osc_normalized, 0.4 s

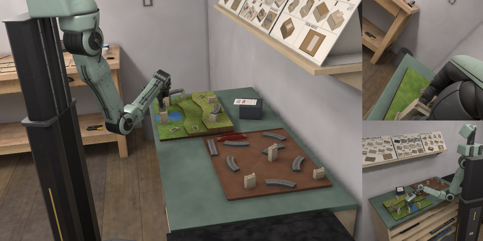R 187 578 69, -4 21 -98, -26 94 21, 6, tips 20 39 148, 21 74 150, 8 54 76, -14 52 67. Base. Camera 744 -1348 876, -21 88 -42, 98 20 -6

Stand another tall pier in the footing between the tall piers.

[-0.001, -0.001, 0.035, 0.000, 0.000, 0.000, 0.74, -0.002, -0.051, 0.001, -0.007, 0.047, 0.002, 0.000, 0.003, 0.016, 0.000, -0.007, 0.019, 0.000, 0.000, 0.000]
